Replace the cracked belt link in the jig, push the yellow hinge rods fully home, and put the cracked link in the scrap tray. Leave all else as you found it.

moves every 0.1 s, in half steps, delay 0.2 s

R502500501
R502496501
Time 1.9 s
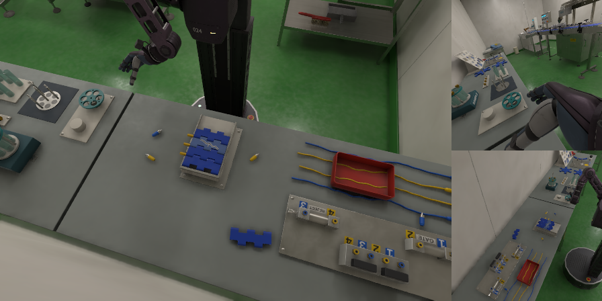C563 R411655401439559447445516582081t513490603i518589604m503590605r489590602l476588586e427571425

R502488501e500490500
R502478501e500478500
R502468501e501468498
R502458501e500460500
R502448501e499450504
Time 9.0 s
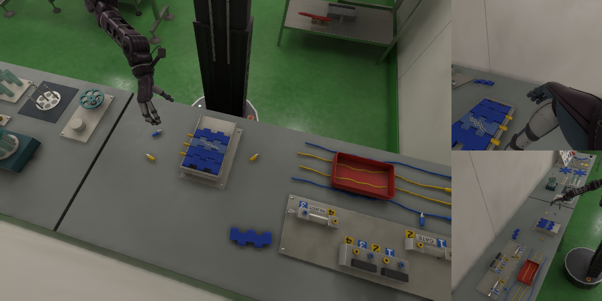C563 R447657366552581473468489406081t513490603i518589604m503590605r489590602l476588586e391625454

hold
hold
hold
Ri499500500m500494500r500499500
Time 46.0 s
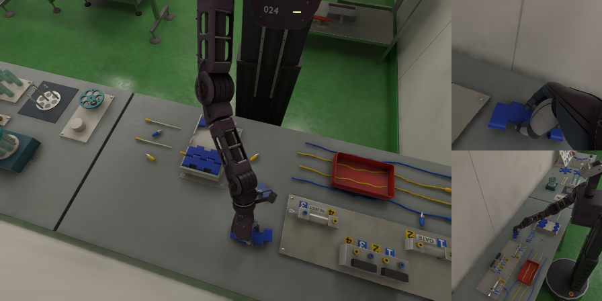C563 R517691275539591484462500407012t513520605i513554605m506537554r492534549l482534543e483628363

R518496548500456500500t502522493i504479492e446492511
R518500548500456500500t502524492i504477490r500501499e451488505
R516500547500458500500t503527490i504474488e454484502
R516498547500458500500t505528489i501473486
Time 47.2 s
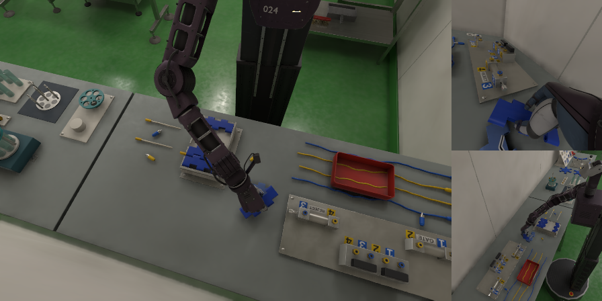C563 R525689301539591517541500409011t514521604i513553605m506538553r492536547l482535543e462621363

R520498548501458498500t501520493i503481492
R521498547500458500500t500512497i501488496m500501499r499501499
R519498546500458500500t501515496i502485495
R519500546500458500500t501518494i503482493
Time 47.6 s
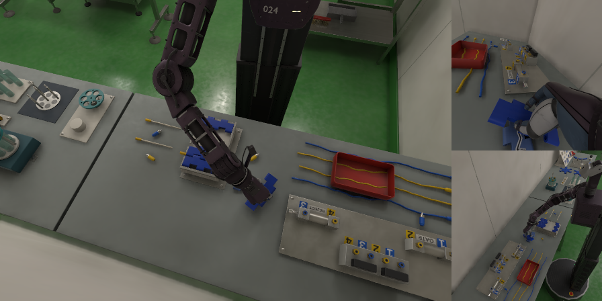C563 R527689311532591527564500423011t514521604i513553605m506538553r492536547l482535543e463621364

R518500548500458500500t502522493i504480492
R518500548500458500500t501524491i504477490
R518498548500456500500t502527490i504474488e511496489
R518500548500458500500t503528489i502473486
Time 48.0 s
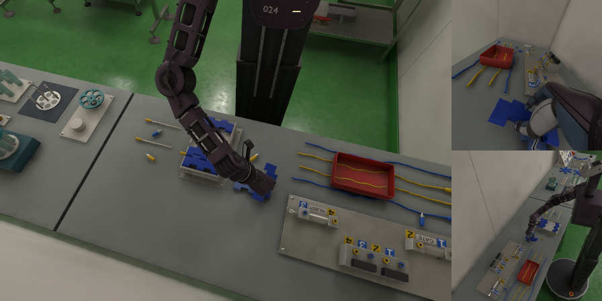C563 R530689319524591535583500444012t514521604i515553605m506538552r491536547l482535543e464622364

R519498546500458500500
R520500548502458501500i504473487
R520498548501458503500
R520500548499458502500
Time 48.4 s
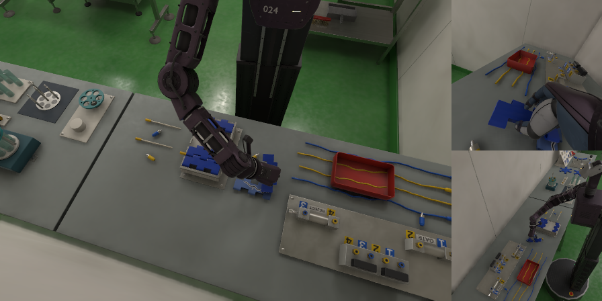C563 R533689328514591540595499468012t513521604i513553605m506538552r491536547l482535543e467622362

R518500548500458500500
R520500548500458500500
R520498548502458501500
R519500546500460500500
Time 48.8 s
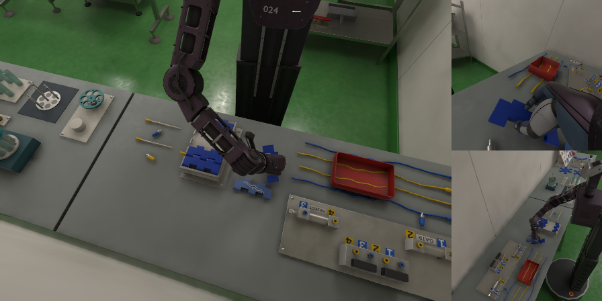C563 R536689338502591542600500495012t514521604i513553605m506538552r491536547l482535543e471622360

R518500543500462500500
R513506537500468500500
R512514530500476500500
R508524518500484500500
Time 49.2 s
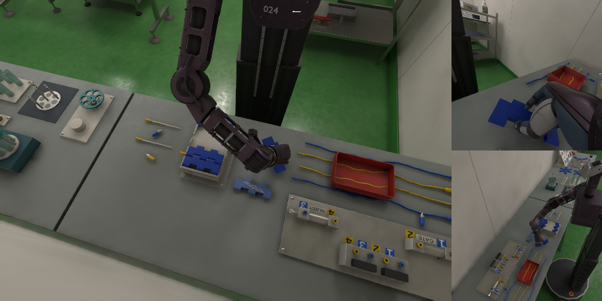C563 R538689346491591541598500521012t514521604i513553605m506538552r491536547l482535543e475623359

R506530511
R502534505501496503500t502520494i504481493
R503532503t501512497i502489497e522506500
R502522501e513502499
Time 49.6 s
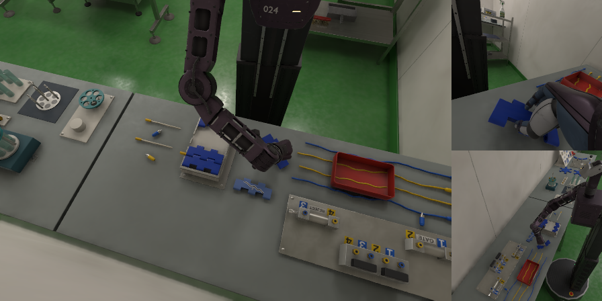C563 R539694349487591540595500531012t514521604i513553605m506538552r491536547l482535543e480625360

Ri499487496e504500500
hold
hold
Rt502510498i501490497
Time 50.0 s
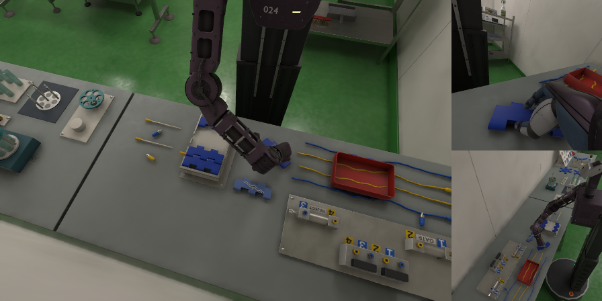C563 R539697349486591540595500531013t513521604i513554605m506538552r491536547l482535543e482625360

Rt501503499i501497499
Rt500499500i500501500
Rt499497500i500503500
Rt499495500i500505500
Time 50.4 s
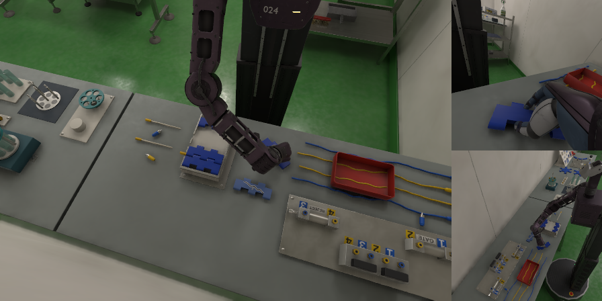C563 R539697349487591540595500531014t514520604i513554605m506538552r491536547l482535543e482625360

Rt499486500i500517500m500499504r500498503l500499503
Ri500518499m500498506r500499503
Rt500493500i500515499m499500506r500498506l500498505
Rt500499500i500506499m499500505r500499503l500499502
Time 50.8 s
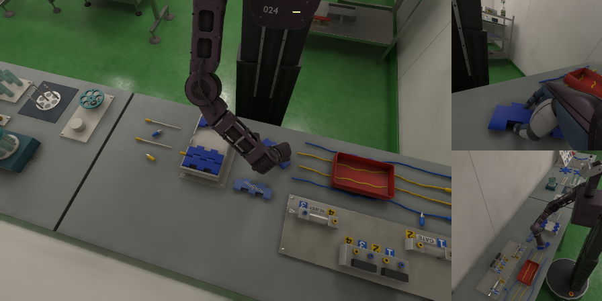C563 R539697349487591540595500531027t513511605i513564606m506538554r491535548l482534544e482625360

Ri500499500m499500505r501498503
Rt500501500i500496501r500499503l501500501
Rr500500503e498492493
Rr500500502e498486489
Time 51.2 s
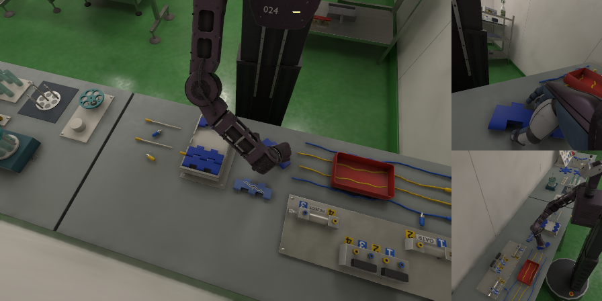C563 R539697349486591540595500531035t512507604i513573605m505537561r492533552l481533547e482625360

R502496501l500500501e495482485
R502472501501504498500r500500501l500500501e476482491
R502442501501508498500l500500501
R500438500501520498500l500500502
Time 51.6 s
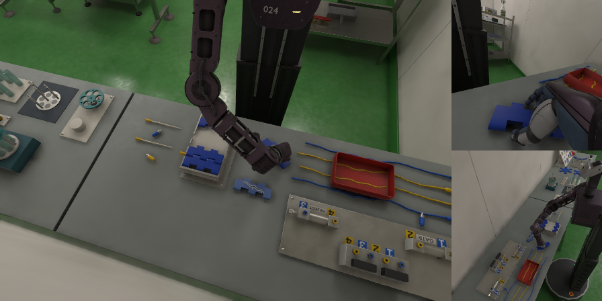C563 R540697349487591540595500531033t512508604i513571606m505537562r492533555l482533548e481623357

R499454497500532500500
R499478497501542498500
R501490498501544498500
R500500500501544498500
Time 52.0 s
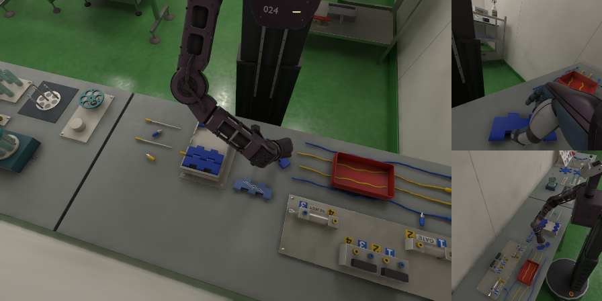C563 R539687349495591542599500513033t512508604i513571606m505537562r492533556l482533550e470620358

R502502501503542499500
R503502499501544498500
R503504499501542498500
R501504498501544498500e468500522
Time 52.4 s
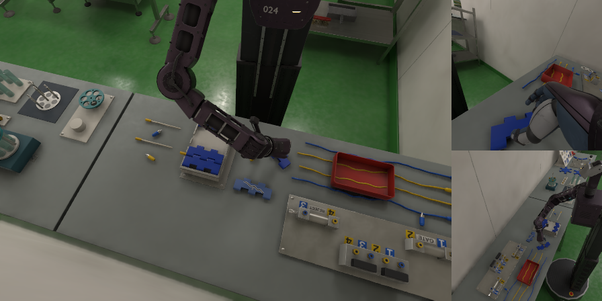C563 R540687349506590543599499488033t512508604i513571606m505537562r492533556l482533550e463621363

R501504498501542498500
R500502500501544498500
R500502500501542498500
R500502500501544498500
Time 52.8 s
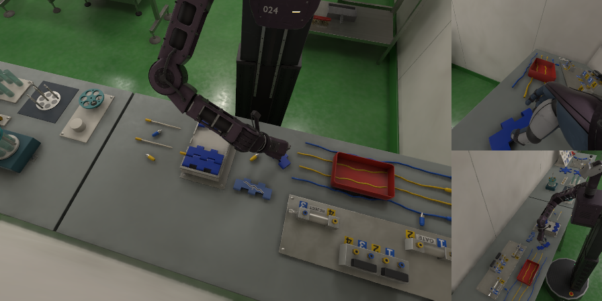C563 R540687348519590539592498461033t512508604i513571606m505537562r492533556l482533550e457621368

R503502499501544498500
R502504501501544498500
R504502501501542498500
R502504501501542498500
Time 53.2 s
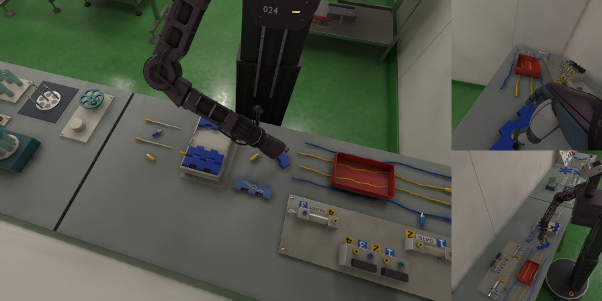C563 R540688348530589533577497437033t512508604i513571606m505537562r492533556l482533550e453624376

R503504499501544498500
R501504498501544498500
R502502501501544498500
R502502501501544498500
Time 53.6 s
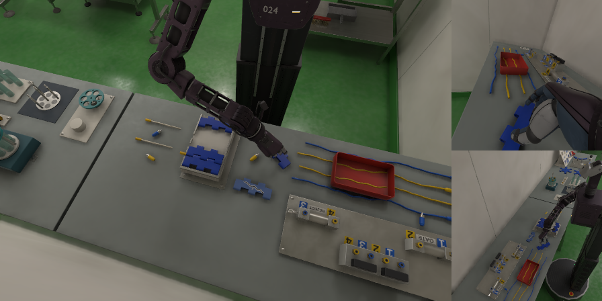C563 R541688347540589524557497418033t512508604i513570606m505537562r492533556l482533550e455633390

R502504501501544498500
R503504499500542500500
R504504500500542500500
R504504500501544498500
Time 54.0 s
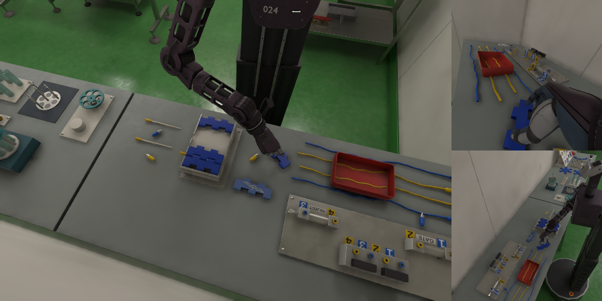C563 R541688347546588512532497405033t512508604i513571606m505537562r492533556l482533550e461639405

R504504500501544498500
R504504500503544499500
R504502501502542501500
R502504501500542500500e571506555
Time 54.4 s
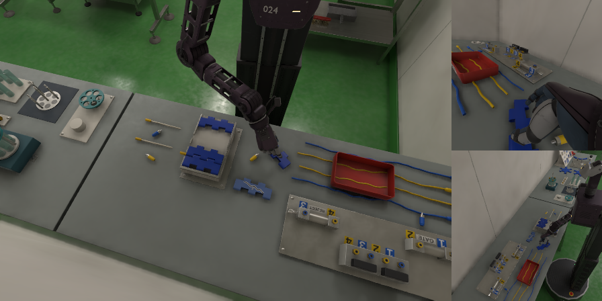C563 R541689346549587500504498400033t512508604i513570606m505537562r492533556l482533550e473644419

R504504500500544500500e569502548
R505504498501544498500
R505502498501544498500
R504502500500540500500e576494536
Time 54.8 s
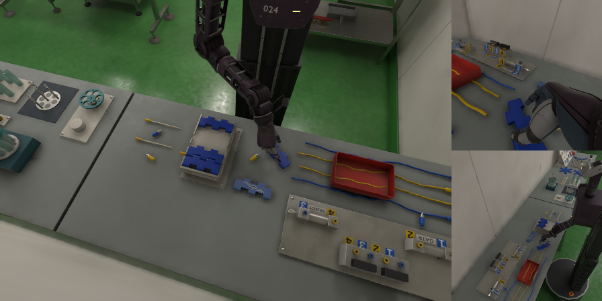C563 R541690346548587487476499403033t512508604i513570606m505537562r492533556l482533550e486645429

R506502500500538500500e560494521
R504502500502534501500e538498506
R503502499503528499500e524500499
R501502496500518500500
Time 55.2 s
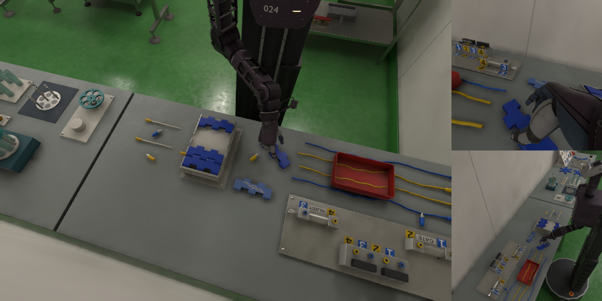C563 R542690346543587475452499413033t512508604i513570606m505537562r492533556l482533550e498644434

hold
R503500499
hold
hold
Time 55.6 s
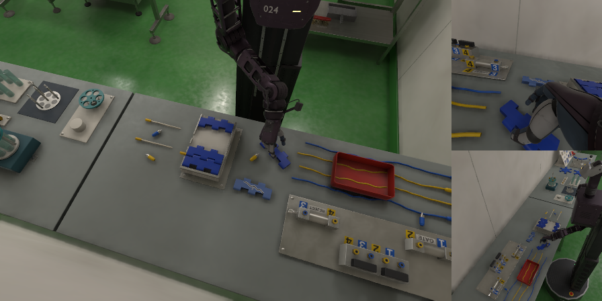C563 R542690346541587471442500418033t512508604i513570606m505537562r492533556l482533550e500644434

hold
hold
R501502496
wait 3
R501516498
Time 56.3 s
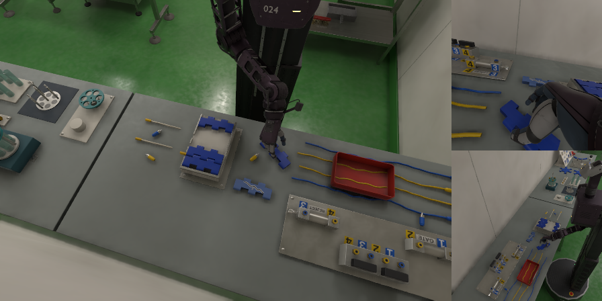C563 R542690345541587471443500418033t512508604i513570606m505537562r492533556l482533550e500644434

R501530498
R501538498e498502489
R503532499
R503522499
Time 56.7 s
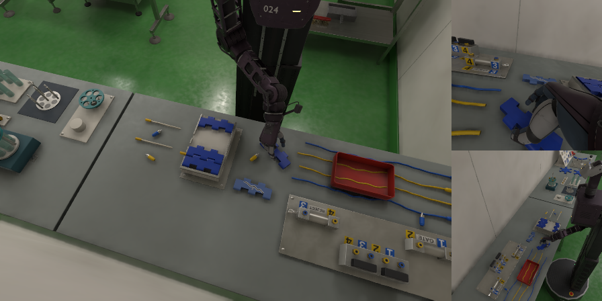C563 R542695345541587471443500418033t512508604i513570606m505537562r492533556l482533550e500644433

hold
hold
hold
Rt500505500i500496500
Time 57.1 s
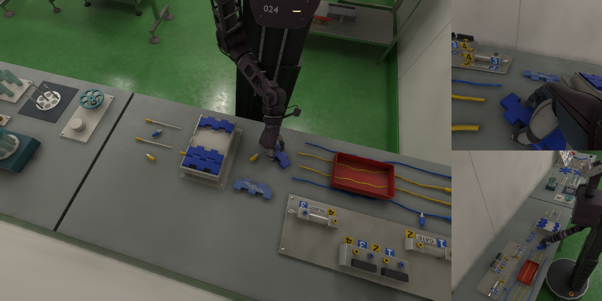C563 R542697345541587471443500418033t513508604i513570606m505537562r492533556l482533550e500644432

hold
Rt500505500i500496500
Rt500504500i500495500
Rt500504500i500495500
Rt500504500i500494500
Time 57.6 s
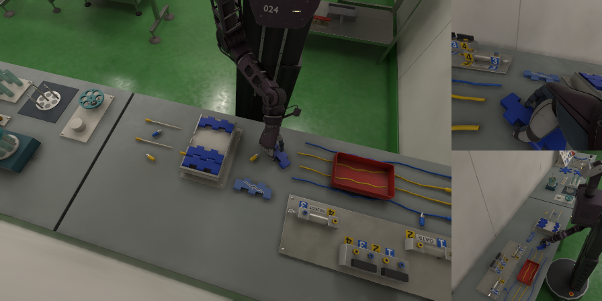C563 R542697345541587471443500418026t513513604i513566606m505537562r492533556l482533550e500644432

Rt500504500i500494500
Rt500504500i500494500
Rt499504500i499494500
Rt500504500i500493500
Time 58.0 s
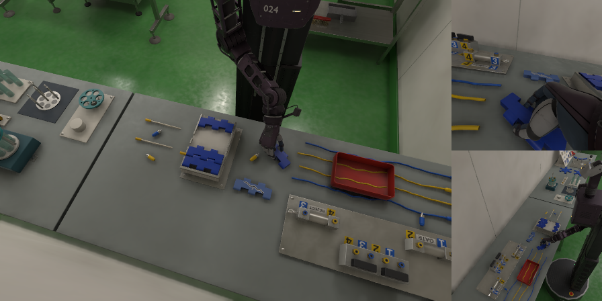C563 R542697345541587471443500418018t513517605i513559606m505537562r492533556l482533550e500644432

Rt499504500i500493500
Rt500502500i500496499
Rt501511498i502487496m500500499r500500499l501500499
Rt502522493i504478491m500500497r500500497l501500498
Rt503531488i506471486
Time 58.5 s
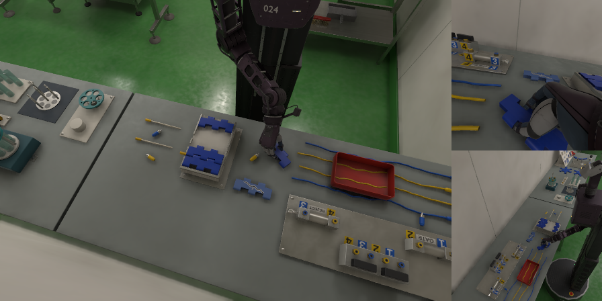C563 R542697345541587471443500418014t513519605i513555606m505537562r492533556l482533550e500644432

Rt501523492i502479491l501500498
Rt501513496i499487495m501500497r500500498l501500498
Rt501512497r500500498
Rr500500498l500500498
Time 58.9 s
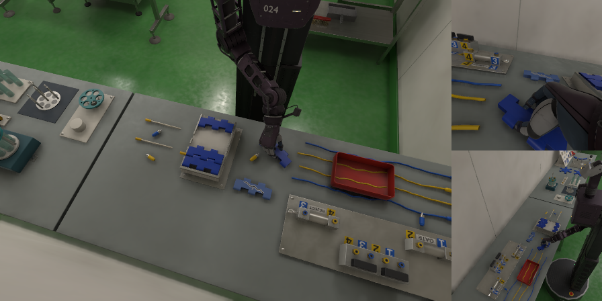C563 R542697345541587471443500418012t513521604i513553605m505537559r492533553l483533548e500644432

Rt502514497i502487496m500500497r500500498l500500498
hold
R500496500r500500498l500500498
R500478500m500500498r500501498
R500454500
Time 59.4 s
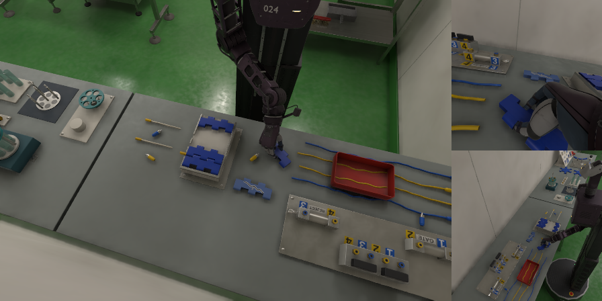C563 R542697345541587471443500418013t513520604i513553605m506537555r492533550l482533545e500644432

R496424499e478502502
R487404499502496501500t501515496i503485495m500501499r500501499l500501499e455504493
R457416505505484504500t501518495i503483494e419504488
R423442511506470507500t501521493i503480492e393496495
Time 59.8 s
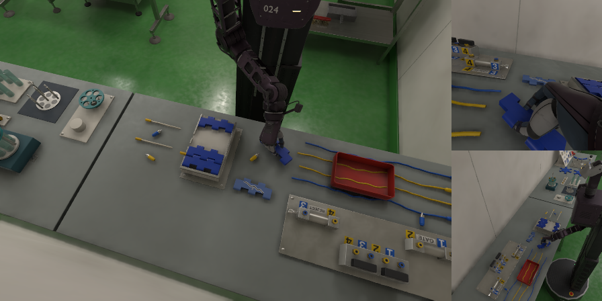C563 R541687345541587471443500418012t513520604i513553605m506537553r492534548l482533544e496644432

R398474514507462509500t502524492i504477490r499501499l500501500
R391490516506458511500t503526491i505475489
R391500516508458512500t503529489i506473487
R391502516508460512500r500501499
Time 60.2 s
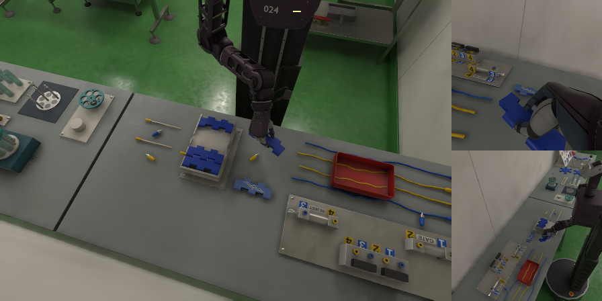C563 R527677348541589482459501409012t513521604i513553605m506538553r492535547l482534543e473642431

R391502516508460512500
R390504517508460512500e357404470
R388508517507464509500
R393516516508470507500
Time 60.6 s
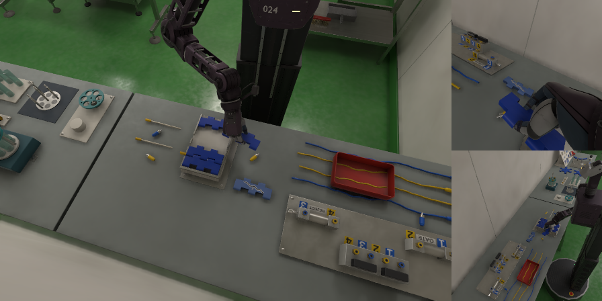C563 R506678352537593497485503401012t513521604i513553605m506538553r491536547l482535543e446628426

R408520516505480504500
R429522511t502525491i504476489l500501499
R458514507501498503500t502521493i504479492
Rt501519494i503481493
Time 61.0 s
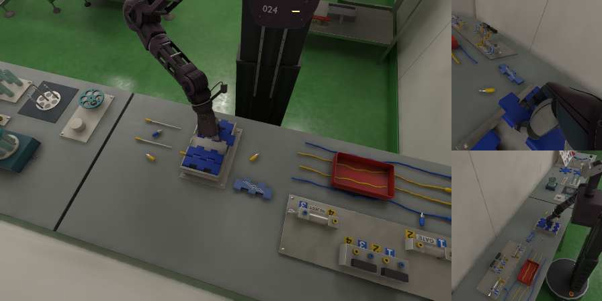C563 R485681355532594507502506400012t513521604i513553605m506538553r491536547l482535543e431613423

Rt502513497i499487496
R503500499500500500500t504512497i497487495
hold
hold
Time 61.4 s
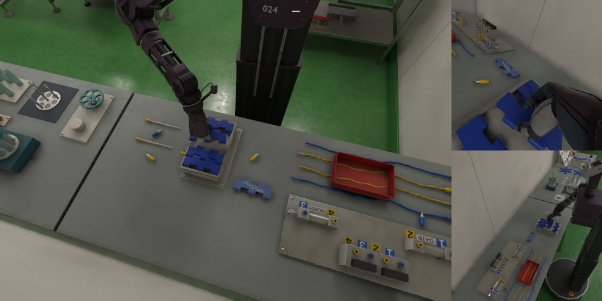C563 R483682355532595507502507400012t512521604i514554606m506538553r491536546l481536542e430611423

hold
R503504497502500507500
R504506495503502514500
R507512494503502514500
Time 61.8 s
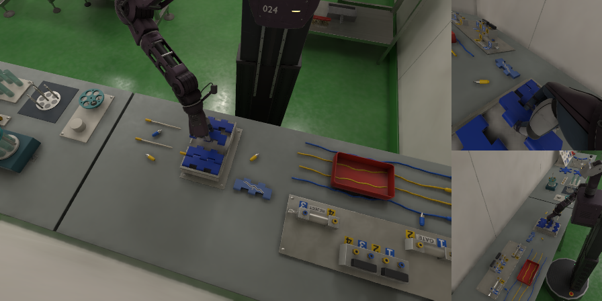C563 R482682355532595507503507400013t514520604i513553605m506538553r491536546l481536542e430612423

R506516496504502512500
R508520497
R510518497501500503500t500514496i502487496
R510512497498500495500
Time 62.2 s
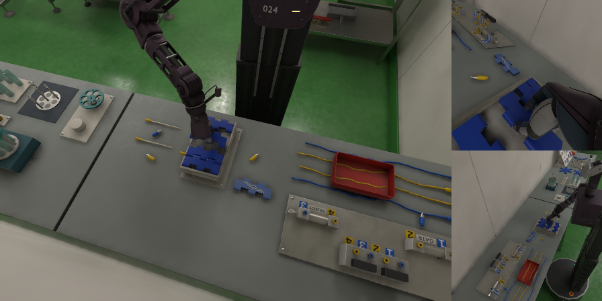C563 R483685355523597509501509400013t514520604i513553605m506538553r491536546l481536542e433616423

R510508497497500490500
R505508498496500488500
R500508500495500485500
R497506501494500487500
